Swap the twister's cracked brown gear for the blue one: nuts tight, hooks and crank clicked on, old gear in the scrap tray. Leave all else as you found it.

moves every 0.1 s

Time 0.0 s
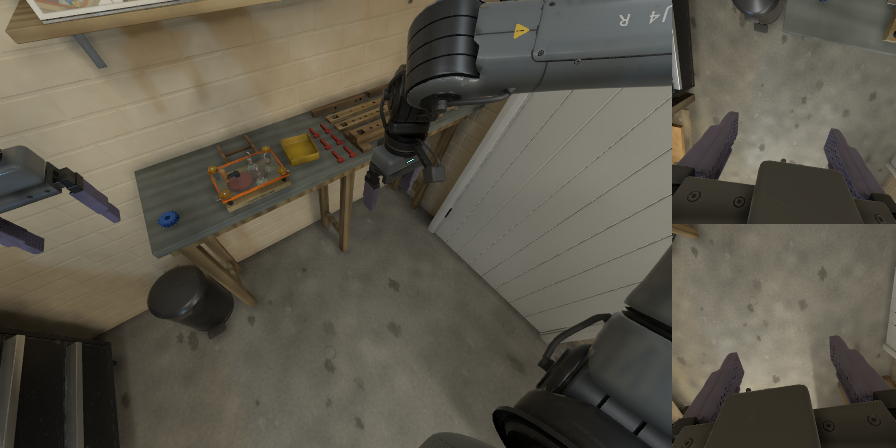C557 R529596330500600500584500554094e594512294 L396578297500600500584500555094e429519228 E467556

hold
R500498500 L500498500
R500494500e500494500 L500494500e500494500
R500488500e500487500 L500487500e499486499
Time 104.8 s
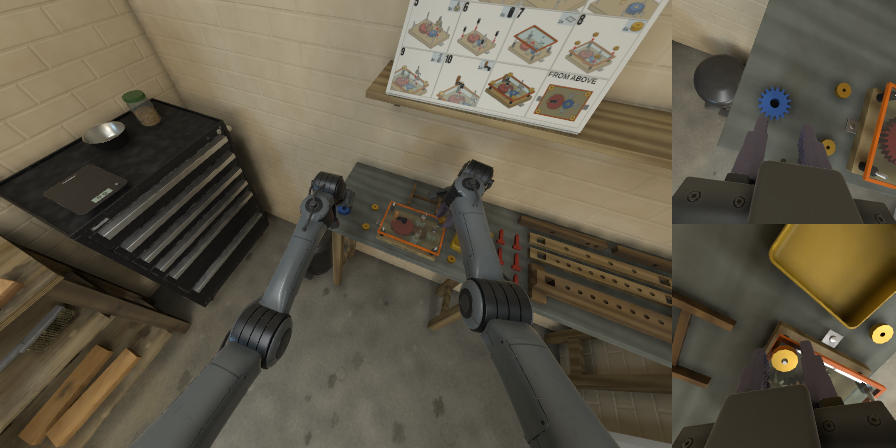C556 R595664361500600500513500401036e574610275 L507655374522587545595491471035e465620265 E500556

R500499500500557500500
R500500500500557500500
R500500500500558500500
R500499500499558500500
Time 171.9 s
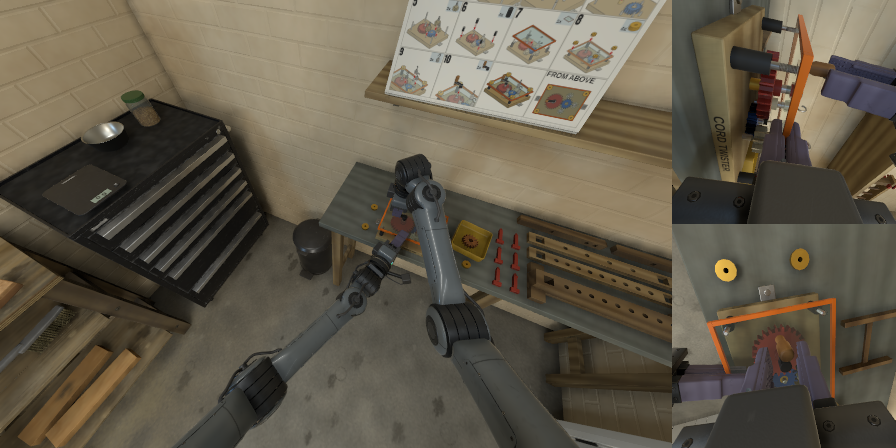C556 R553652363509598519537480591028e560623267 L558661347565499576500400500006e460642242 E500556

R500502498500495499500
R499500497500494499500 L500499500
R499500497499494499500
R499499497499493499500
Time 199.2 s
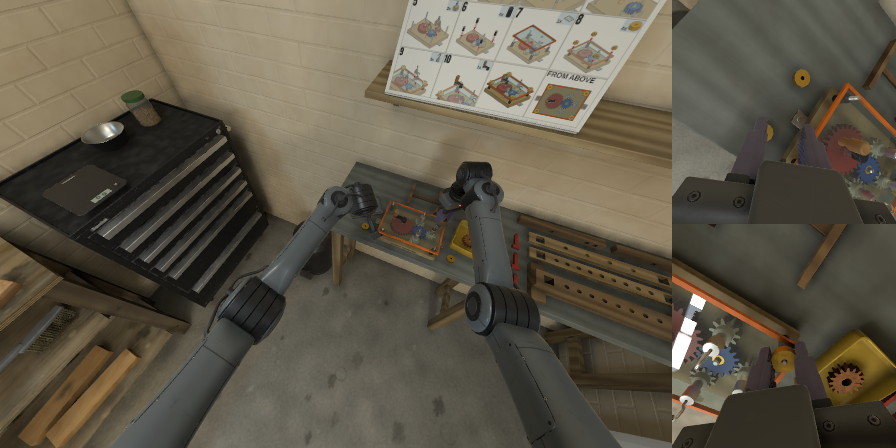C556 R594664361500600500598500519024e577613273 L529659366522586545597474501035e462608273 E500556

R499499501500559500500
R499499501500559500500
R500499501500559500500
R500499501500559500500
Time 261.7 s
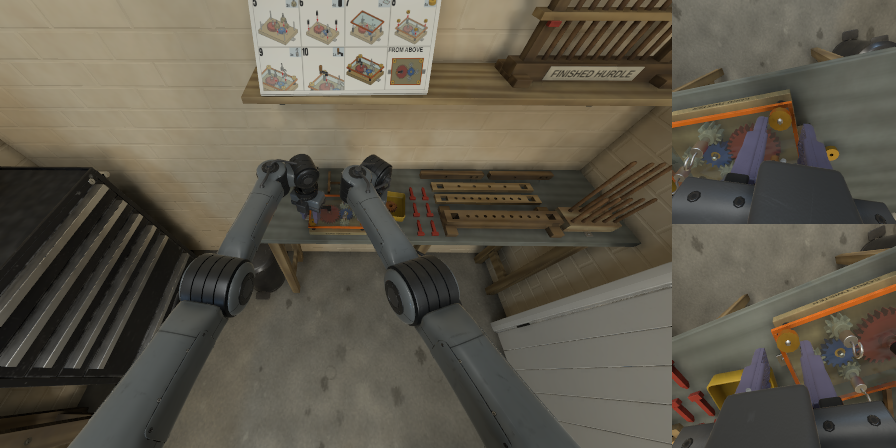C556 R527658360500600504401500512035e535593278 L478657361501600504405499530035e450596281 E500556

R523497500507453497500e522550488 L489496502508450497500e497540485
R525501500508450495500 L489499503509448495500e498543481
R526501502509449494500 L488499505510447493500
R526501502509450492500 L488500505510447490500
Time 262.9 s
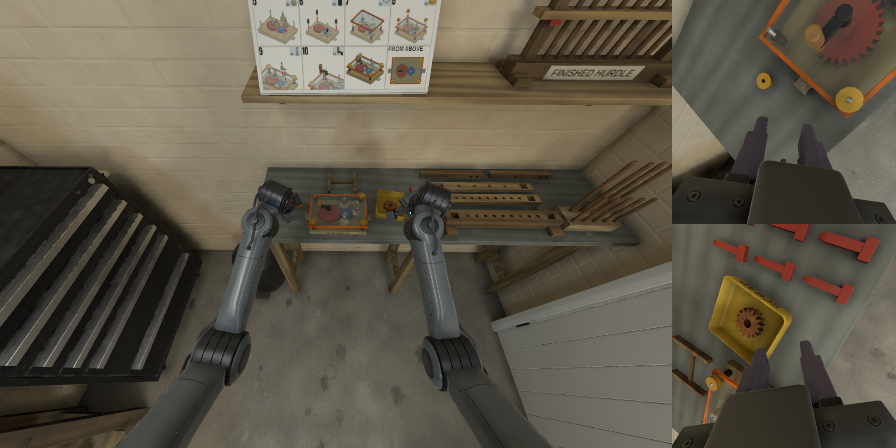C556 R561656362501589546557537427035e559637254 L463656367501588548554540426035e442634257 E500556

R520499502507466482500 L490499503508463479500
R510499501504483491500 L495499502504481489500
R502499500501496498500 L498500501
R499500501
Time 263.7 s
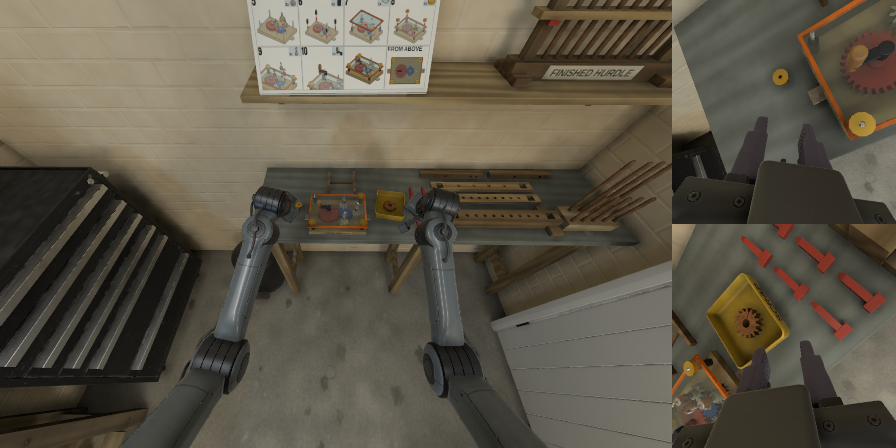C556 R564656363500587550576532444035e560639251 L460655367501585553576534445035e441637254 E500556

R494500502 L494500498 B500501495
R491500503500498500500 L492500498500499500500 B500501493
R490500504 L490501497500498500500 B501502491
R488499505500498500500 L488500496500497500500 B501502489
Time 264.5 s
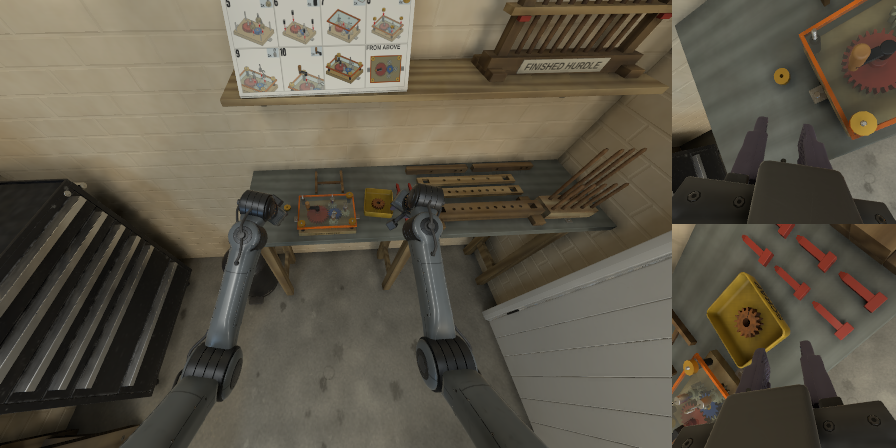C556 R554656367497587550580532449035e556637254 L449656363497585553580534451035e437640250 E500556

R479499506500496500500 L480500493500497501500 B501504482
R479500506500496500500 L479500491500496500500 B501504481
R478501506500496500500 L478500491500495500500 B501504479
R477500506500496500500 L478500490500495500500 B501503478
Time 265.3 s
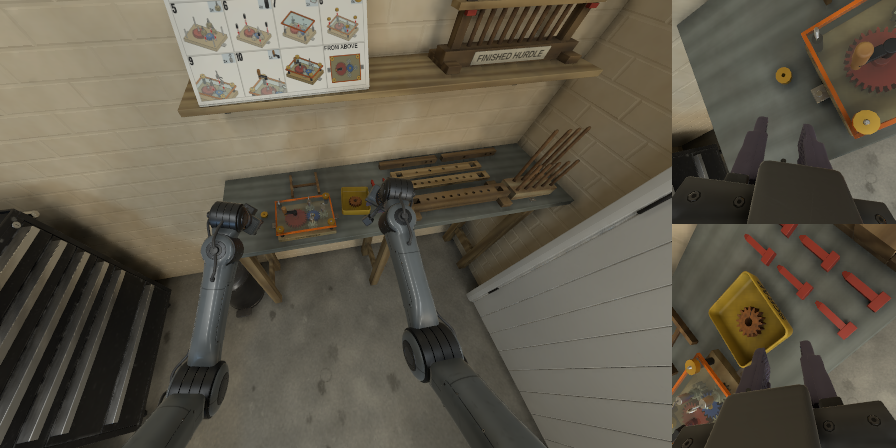C556 R533656372490587549586532461035e548632259 L430656354489585552586534462035e429644242 E500556

R474501504500495500500 L476500487500495500500 B501504476
R473500504500495500500 L478500487500495500500 B501504476
R474499503500495500500 L478500487500495500500 B501504477
R473500502500495501500 L478500486500495500500 B501504477
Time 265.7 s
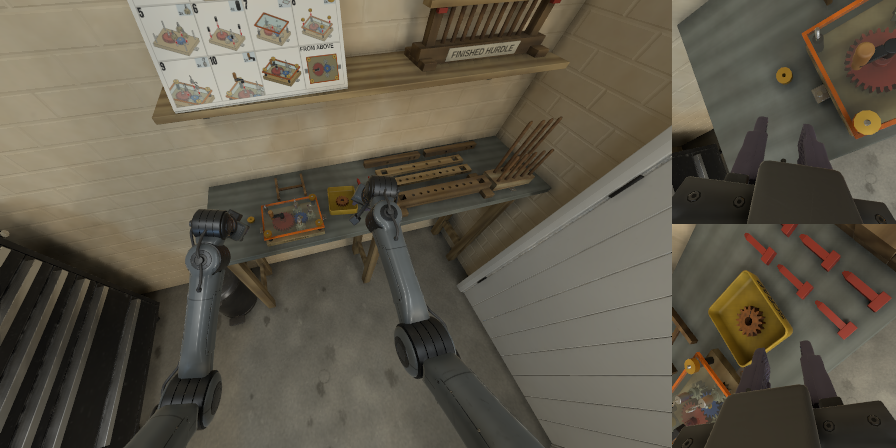C556 R521656373486587548589532468035e543629260 L419655348486585551589534469035e426646237 E500556

R474500502500496501500 L478500485500495500500 B500504477
R476500502500496500500 L480500486500496500500 B500504478
R476500501500495500500 L481500486499496500500 B501504479
R477500501500496500500 L482500487499496500500 B501504480
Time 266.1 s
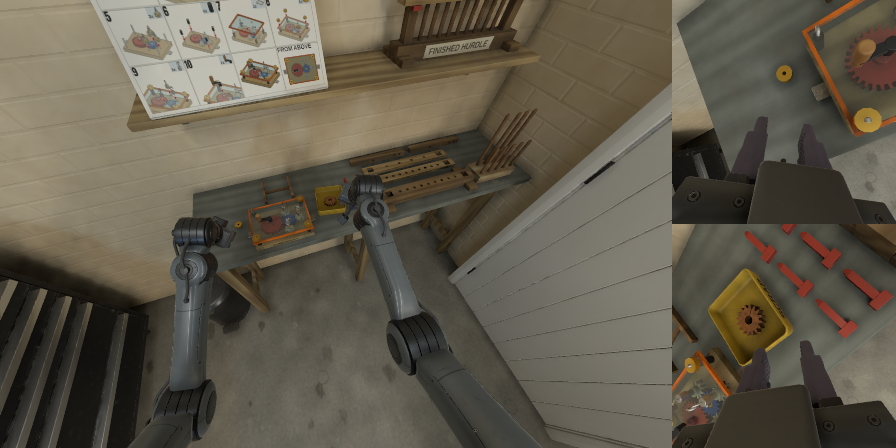C556 R510656374483587547591532474035e539625262 L411655342482585550591534474035e424648233 E500556

R478499501501496500500 L482500488500496500500 B501503480
R480501499500496500500 L484500487500496500500 B501503481
R482500499500497500500 L486501487500496500500 B501503483
R482499500500497500500 L486500489500497500500 B501503485
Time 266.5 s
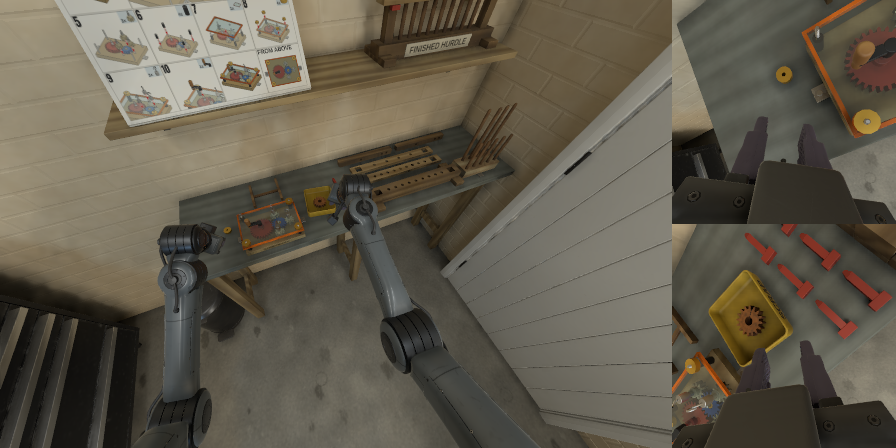C556 R501656374480587546592532479035e536623263 L404655337480585549592534480035e422649229 E500556

R484500500500497500500 L487500490500497500500 B500502486
R487500500500497500500 L490500491500497500500 B500502488
R489500499 L492500492 B500502489
R489500499500499500500 L492500494500498500500 B501502491
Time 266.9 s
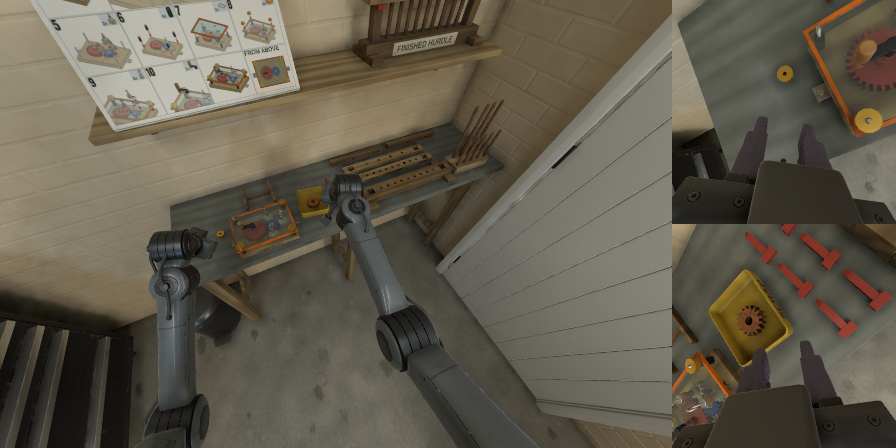C556 R495656374479587545593532482035e533621263 L399655333478585548593534483035e422650226 E500556

R492500499500499500500 L495500495 B501501493
R495500500500499500500 L496500496 B500501495
R497500500500499500500 B500501497
L499500499
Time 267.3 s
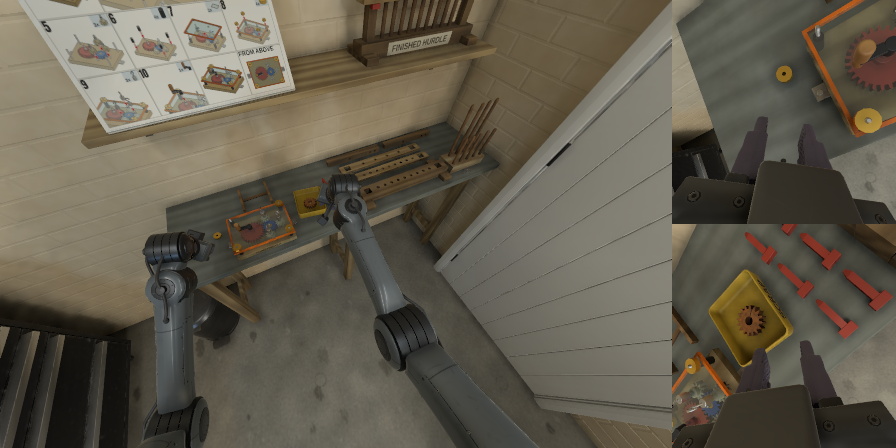C556 R493656374478587545593532483035e532620264 L398655331477585548593534484035e422650225 E500556

hold
R500500500 L500500500
hold
hold
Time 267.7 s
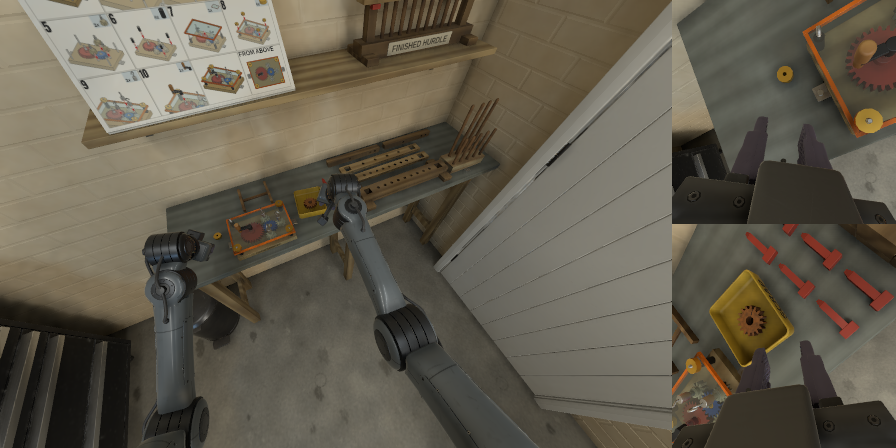C556 R493656374478587545593532483035e532620264 L398655331477585548593534484035e422651225 E500556

L499503514497486490500
L498506527493471480500
L494505534490463477500
L491507532488459478500
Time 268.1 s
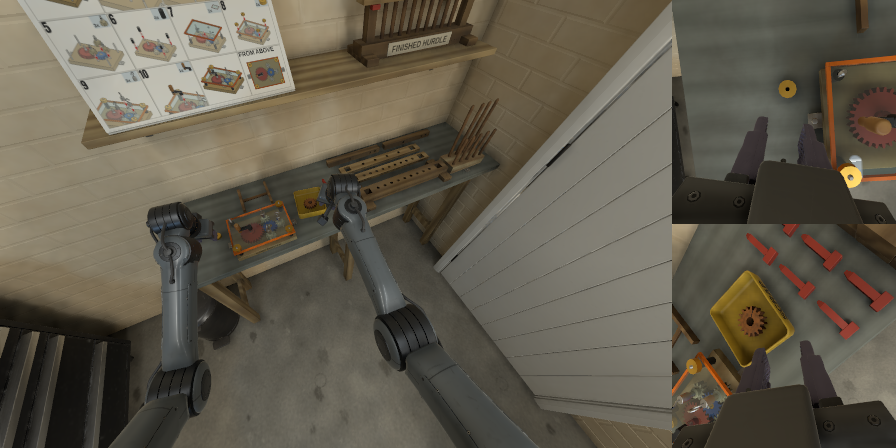C556 R493656374478587545593532483035e532620264 L396658343486595529597507525035e421643242 E500556

L490510529487456480500
L492512526486456483500
L495515516487462488500
L498517507489470492500
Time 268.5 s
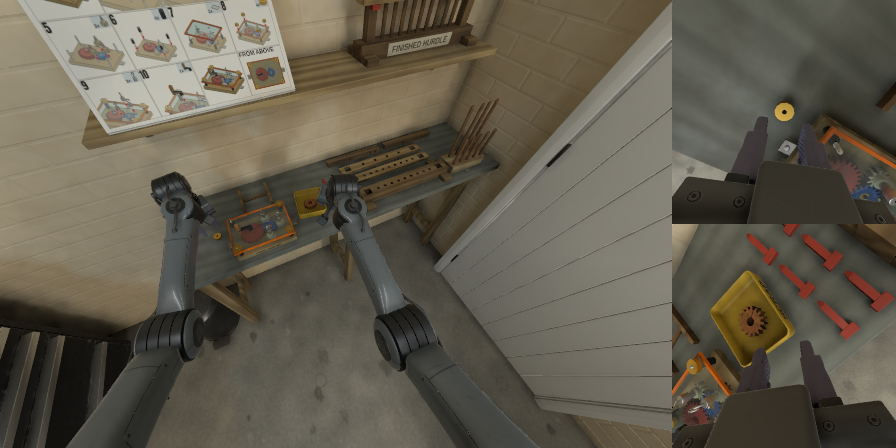C556 R493656374478587545593532483035e532620263 L393664352498600504565498576035e419624264 E500556

L500513501493483496500
hold
L500501500500499500500
L500501499500500500500
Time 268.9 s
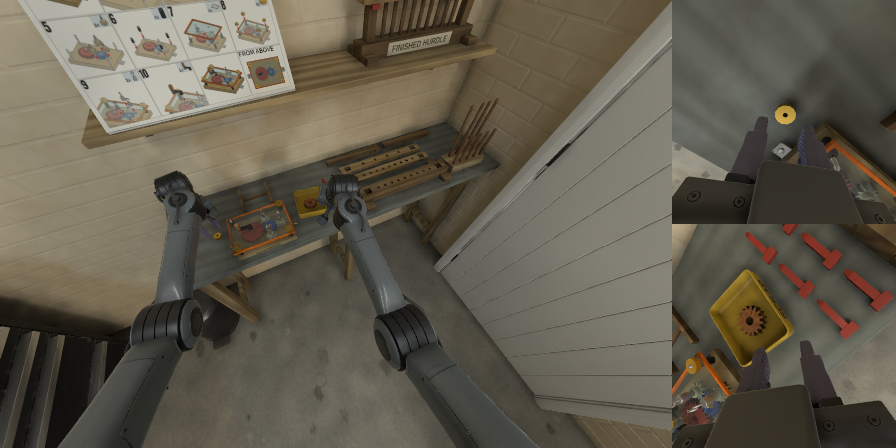C556 R493656374478587545593532483035e532620264 L393666352500600500556500583035e419619268 E500556

L500501500500498500500
L500508501500484500500
L500515502500469500500
L500519501500463500500
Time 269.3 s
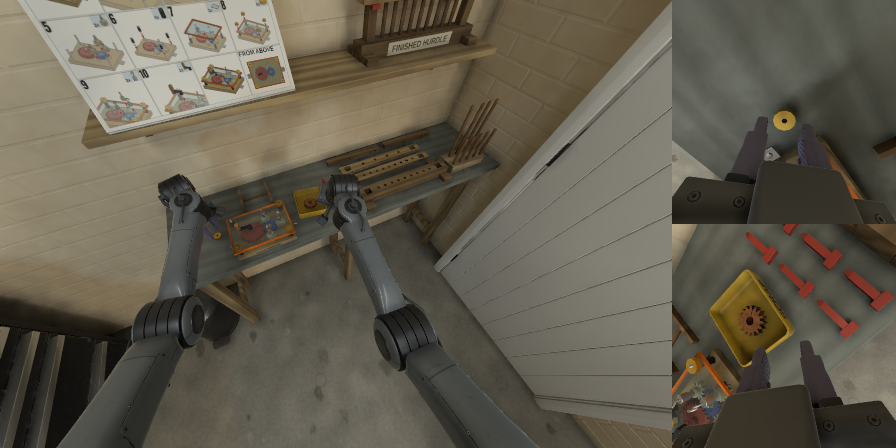C556 R493656374478587545593532483035e532620264 L393670353501600500528500596035e420618269 E500556

L500518500500465500500
L500517500500477501500
L501514500500491501480
L500507500500498500500
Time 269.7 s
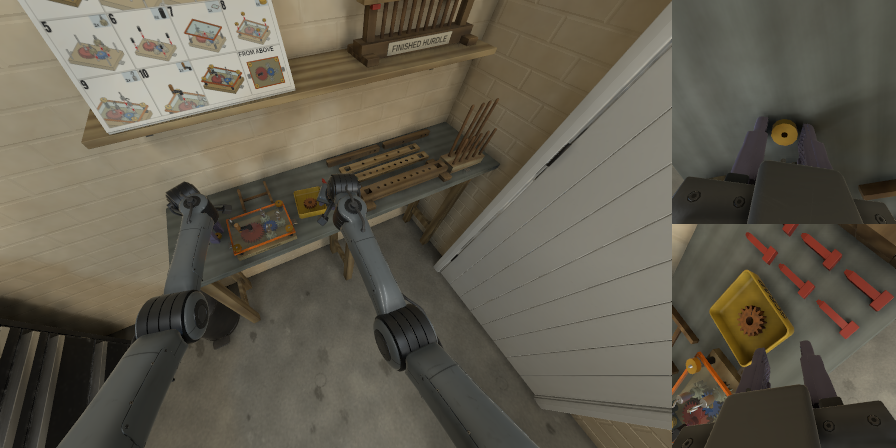C556 R493656374478587545593532483035e532620264 L393677353500600500500500600035e423616271 E500556

L499502500
hold
hold
hold
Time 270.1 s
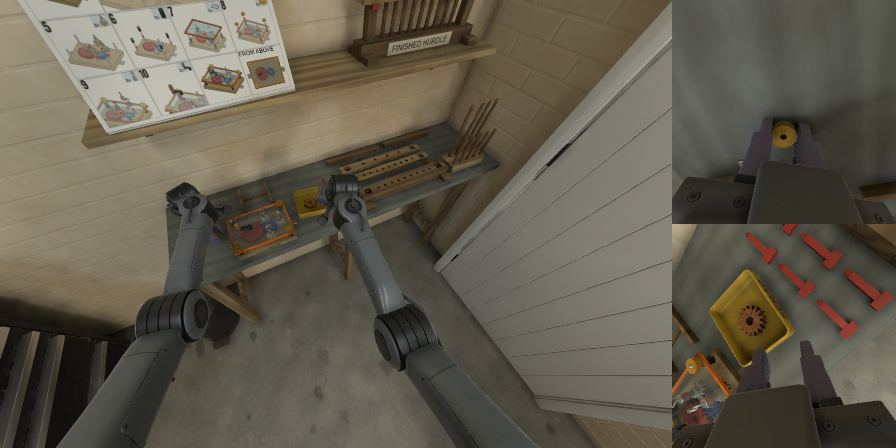C556 R493656374478587545593532483035e532620264 L393677353500600500500500600026e423616271 E500556

L500498500500497500500
L500489500500482500500
L500479501500465500500
L499473501500455500500
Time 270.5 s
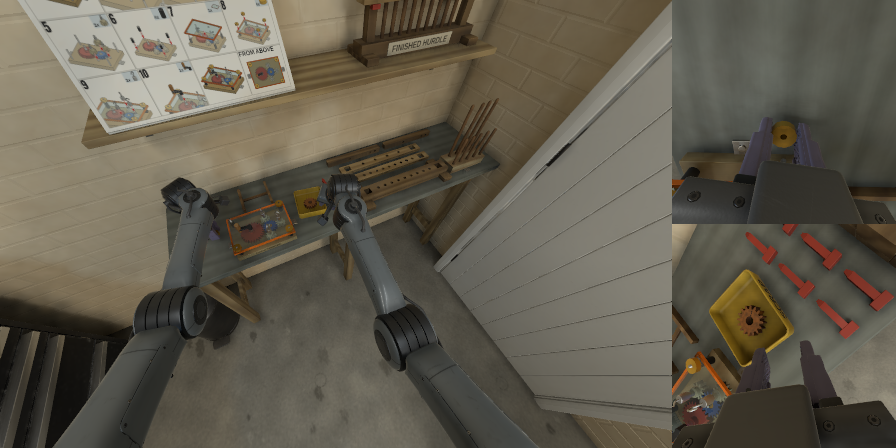C556 R493656374478587545593532483035e532620264 L393671353500600500464500593026e423614272 E500556

L500472500499452500500
L502474501499451500500e500478511
L505477504499451500500
L510484506500451500500
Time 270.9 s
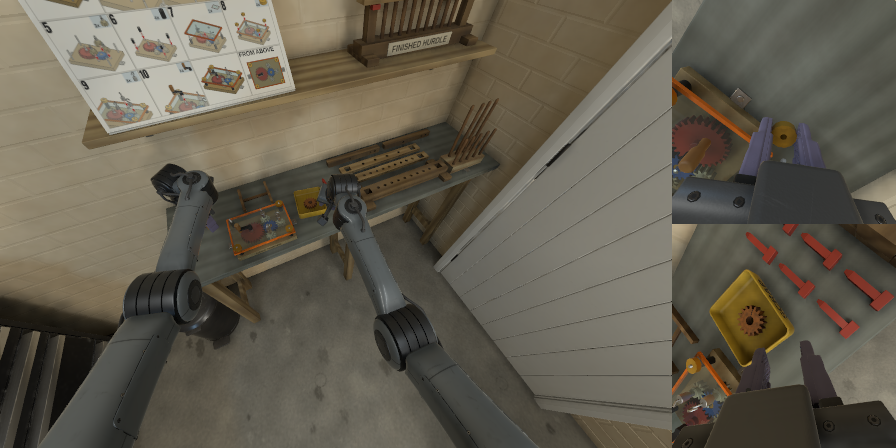C556 R493656374478587545593532483035e532620264 L394660354501600500410500543026e423604277 E500556

L515489510500451500500
L519496512499451500500
L522499515499452500500e512479508
L522501514500457500500e510486505
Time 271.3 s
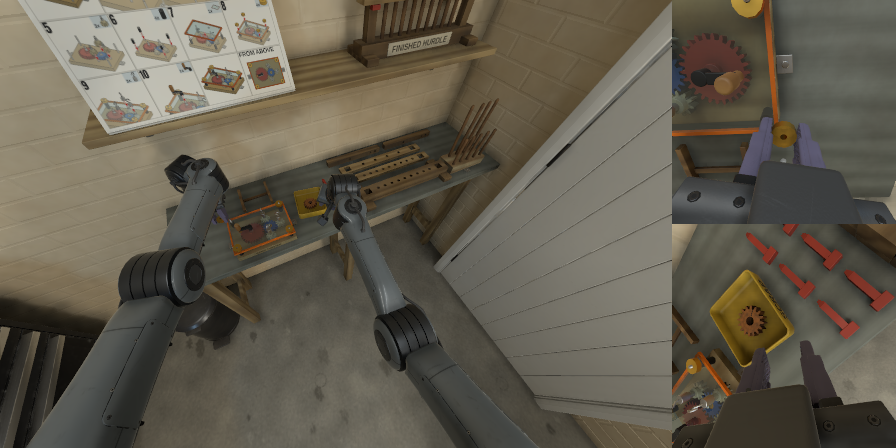C556 R493656374478587545593532483035e532620264 L403659359501600499404500472026e429593282 E500556

L517501511500464501500
L510500507500478500500
hold
hold
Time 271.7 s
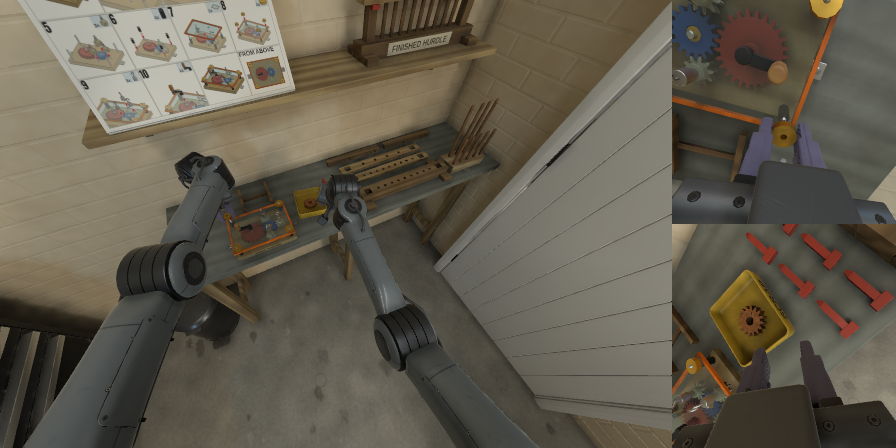C556 R493656374478587545593532483035e532620264 L407659362501600500415500448026e431589283 E500556

hold
L500502501
L500504501e501508498
L500506500e501512497
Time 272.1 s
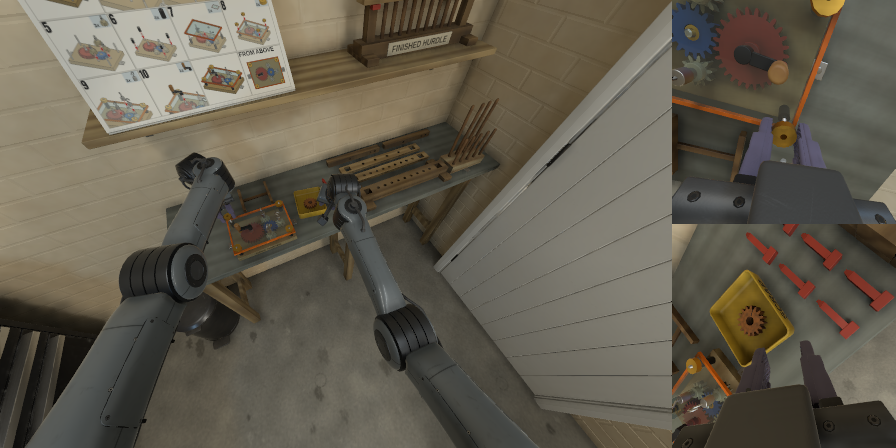C556 R493656374478587545593532483035e532620264 L407660362501600500415500448026e430590283 E500556

L500507500e501511497
L500505501e500507498
Le501503499
hold
hold
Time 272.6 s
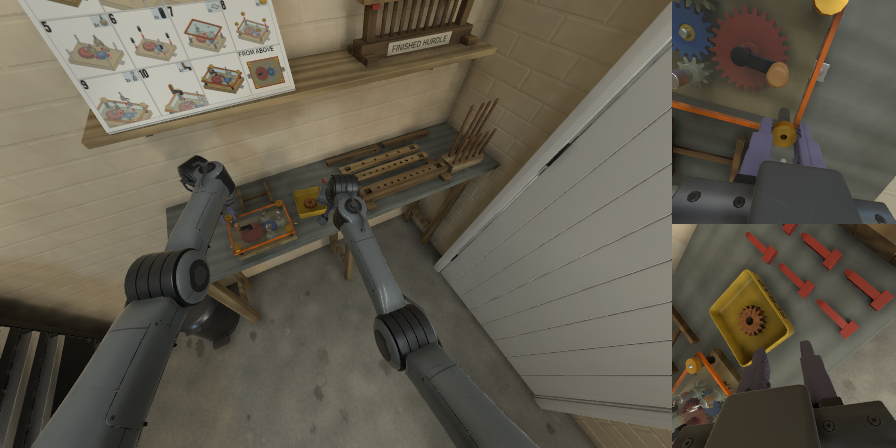C556 R493656374478587545593532483035e532620264 L407662362501600500415500448026e430593282 E500556

L500504500
L500507500501504500500
L500506500501525501500
L500502500500547501500
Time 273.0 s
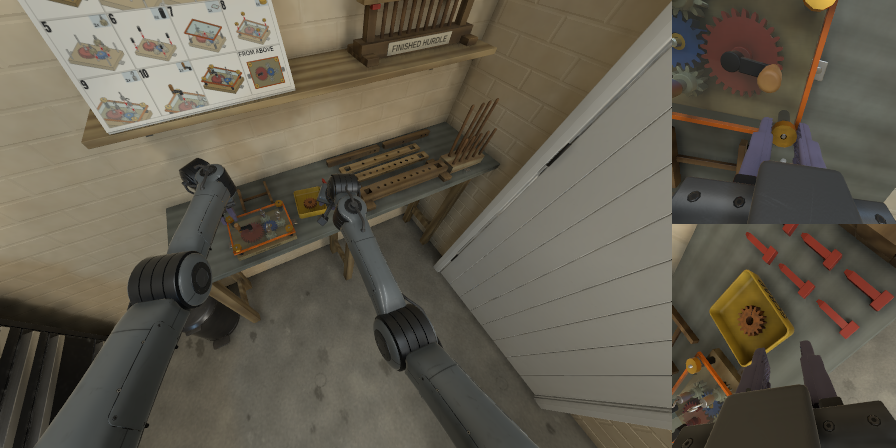C556 R493656374478587545593532483035e532620264 L407664362500600500407500463026e431596281 E500556

L500501501500557500500
L500501501500559500500
L500501501500559500500
L500501500500559500500
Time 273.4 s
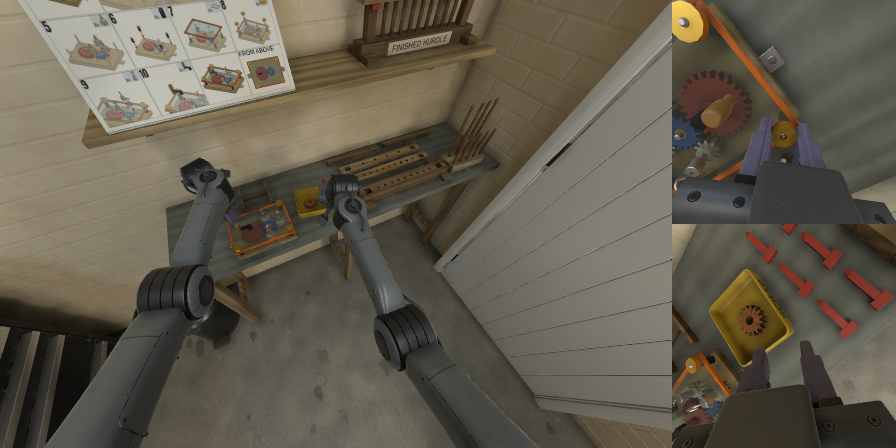C556 R493656374478587545593532483035e532620264 L407664362500600500412500547026e429604278 E500556

L500501500500559500500
L500501500500559500500
L500501500500559500500
L500501500500559500500
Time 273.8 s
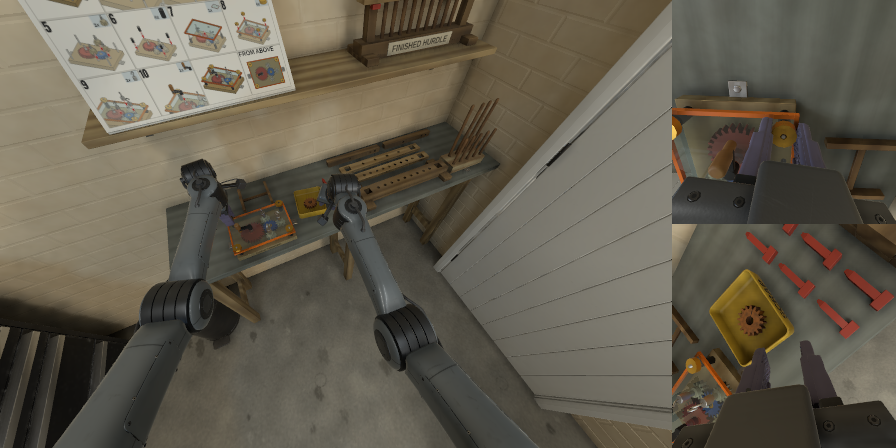C556 R493656374478587545593532483035e532620264 L407664362500600500482500598026e426611275 E500556

L500501500500559500500
L499501500500559500500
L499501501500559500500
L499501501500559500500
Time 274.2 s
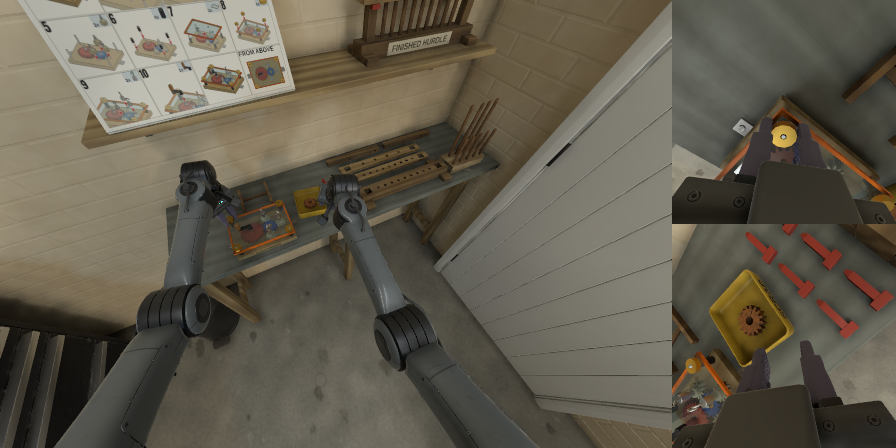C556 R493656374478587545593532483035e532620264 L407664362500600500566500575026e424613273 E500556

L499501501500559500500
L499501501500559500500e490489504
L499501501500559500500
L499501501500559500500
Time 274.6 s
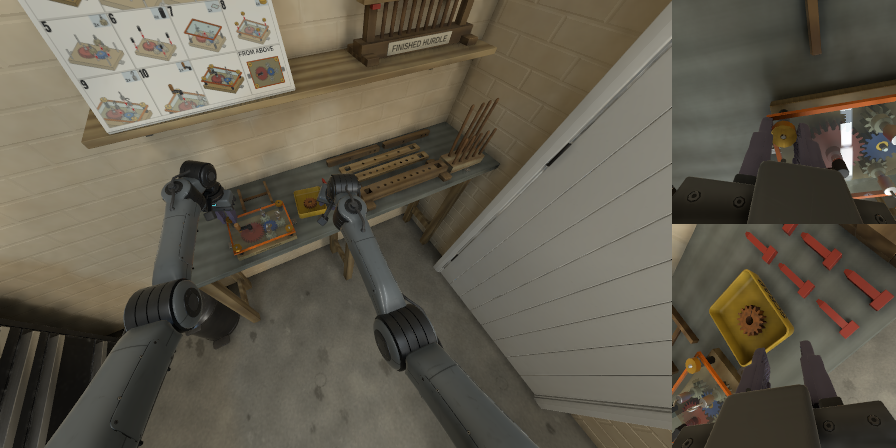C556 R493656374478587545593532483035e532620264 L407664362500600500600500495026e421609274 E500556

L499501501500559500500
L499501501500559500500
L500501501500559500500
L500501501500559500500
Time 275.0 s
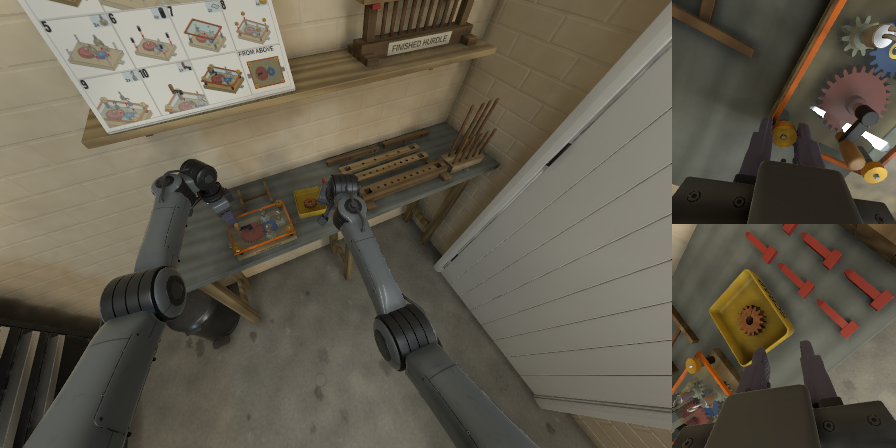C556 R493656374478587545593532483035e532620264 L407664362500600500559500419026e416600277 E500556

L500501501500559500500
L500501501500559500500
L500501501500559500500
L500501501500559500500e499498500
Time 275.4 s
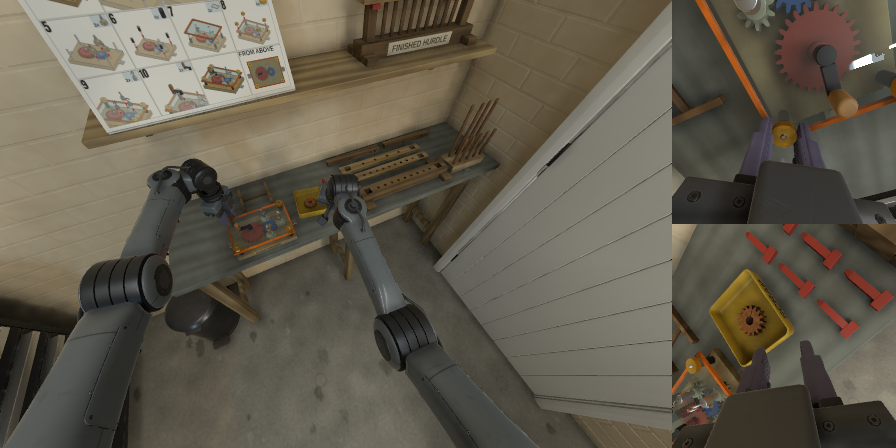C556 R493656374478587545593532483035e532620264 L407664362500600500473500404026e415592279 E500556

L500501501500559500500
L500501501500559500500e500502499
L500501501500559500500e500502499
L500501500500556500510e500503499
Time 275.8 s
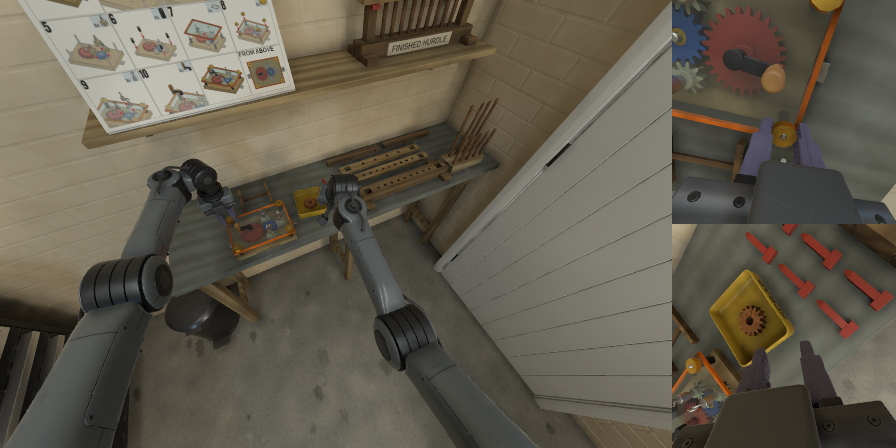C556 R493656374478587545593532483035e532620264 L407664362500600500408500461026e415593279 E500556

L500501500500541500509
L500501500500523500500
L500501500500510500500
hold
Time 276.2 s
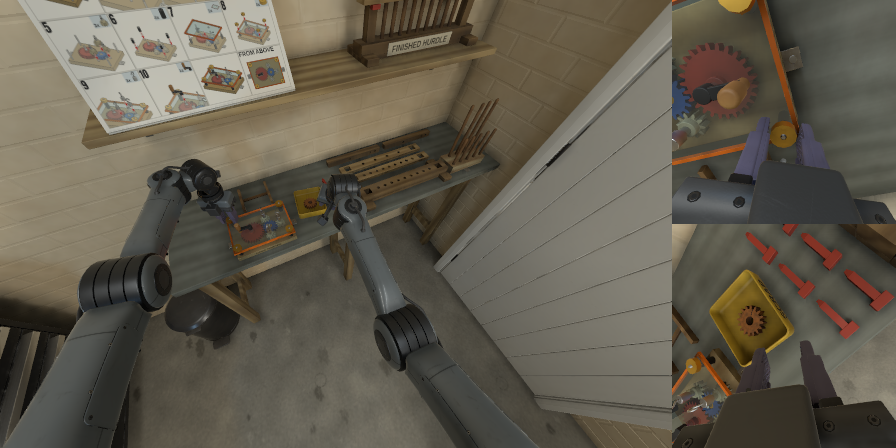C556 R493656374478587545593532483035e532620264 L407664362500600500400500503036e415593279 E500556

hold
hold
L500500501
hold
L500500500
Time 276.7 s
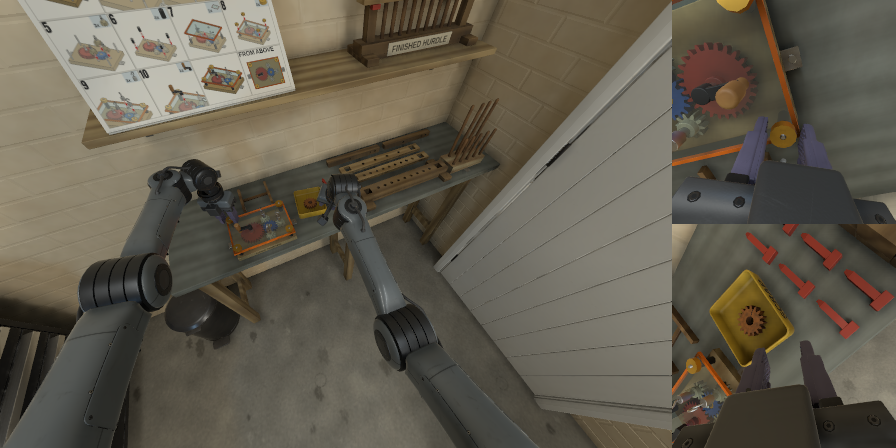C556 R493656374478587545593532483035e532620264 L407664362500600500400500503035e415593279 E500556

hold
hold
L500500500500476500500
L500500500500451500500e501514496
L500500499500442500500
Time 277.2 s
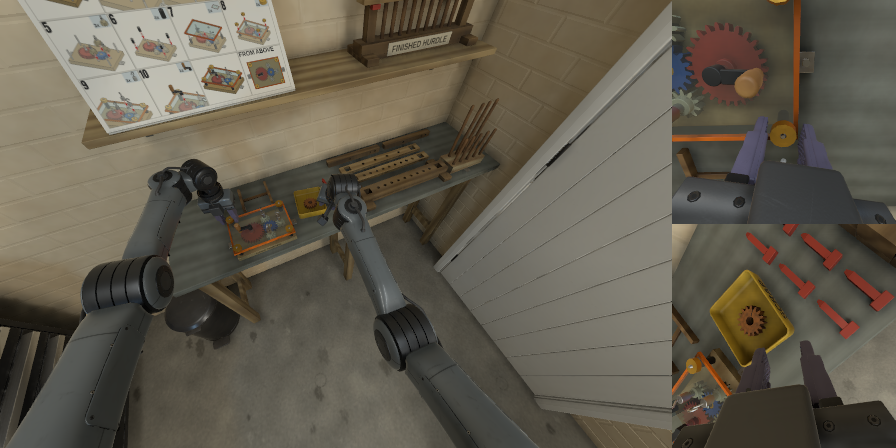C556 R493656374478587545593532483035e532620264 L407664362500600500406500467035e415595279 E500556

L500500499500441500500
L500500500500441500500
L500501500500441500500e509522494
L500501500500441500500
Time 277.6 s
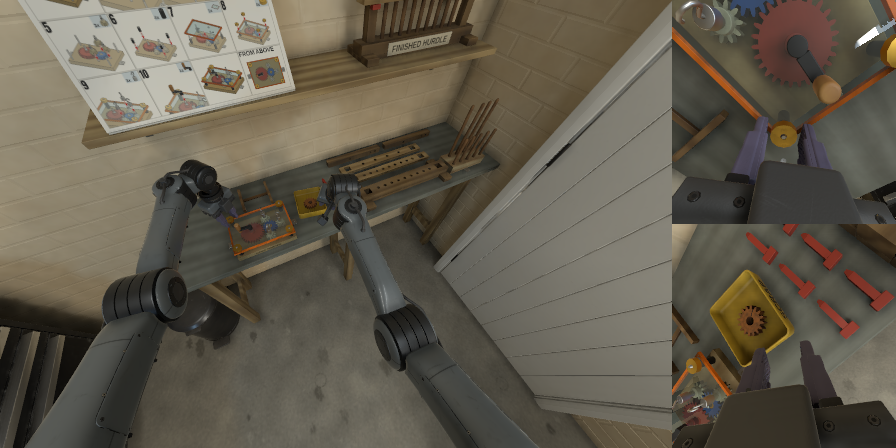C556 R493656374478587545593532483035e532620264 L407664362500600500467500405035e418604276 E500556

L500500500500441500500
L500500500500441500500
L500500500500442500500
L500500500500442500500
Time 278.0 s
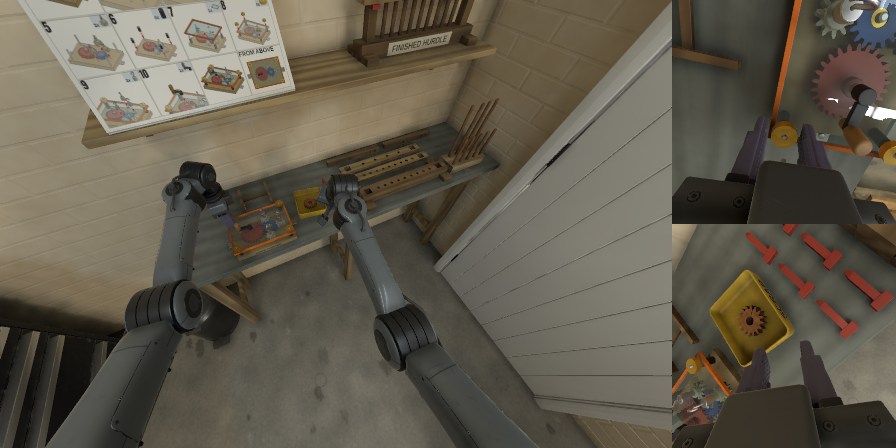C556 R493656374478587545593532483035e532620264 L406664362500600501554500416035e422611273 E500556

L500500500499442500500
L500500500499442500500
L500500501500441501500
L500500500500441501500
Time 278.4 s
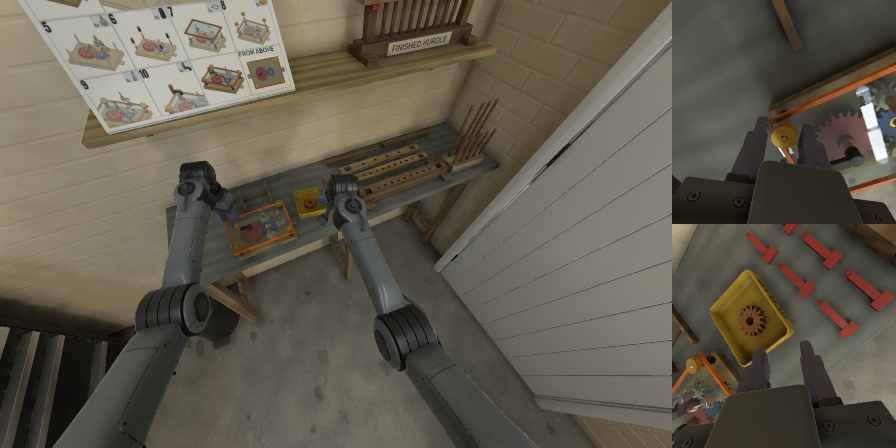C556 R493656374478587545593532483035e532620264 L406664362500600500600500490035e424613273 E500556

L501500500500442500500
L500500500500442500500
L500500500500442500500
L500500500500442500500e508483510
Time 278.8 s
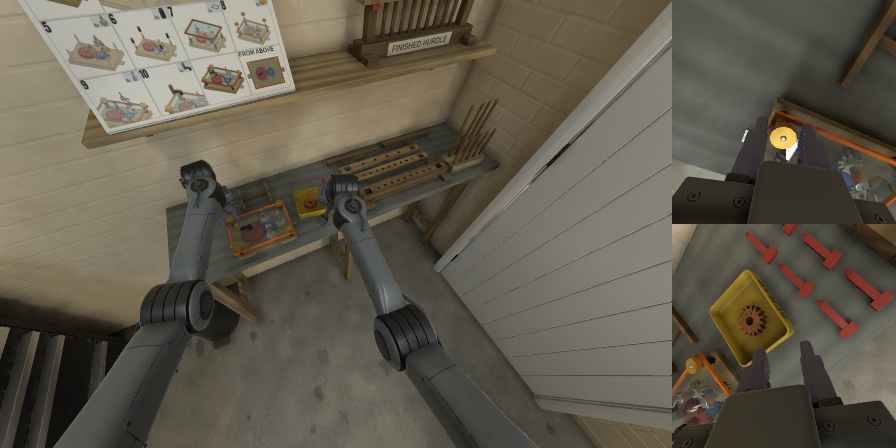C556 R493656374478587545593532483035e532620264 L407664362500600501570499571035e427610275 E500556

L500500500499441500500
L500499501499441500500
L499499500500442501500
L500500499500442501500
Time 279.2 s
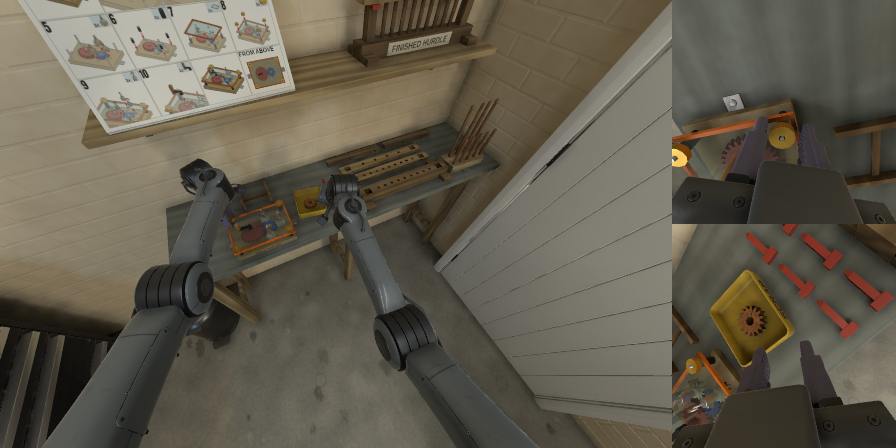C556 R493656374478587545593532483035e532620264 L406664362500600500488500599035e430600280 E500556

L501500500500442500500
L500500501500441500500
L499500500500441500500e498494502
L500500500500442500500e500500500
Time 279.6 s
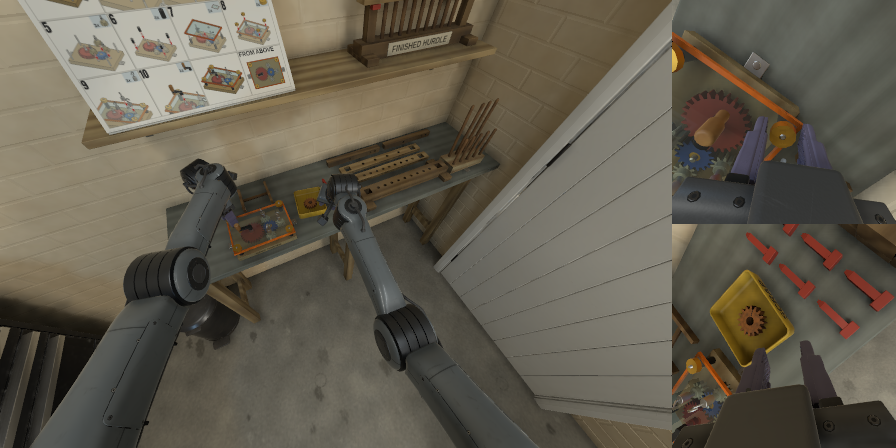C556 R493656374478587545593532483035e532620264 L407664362500600500415500552035e431593282 E500556

L500500500500441500500e501503499
L500499500500441500500
L500500500500444500480e499501500
L500500500500459500500
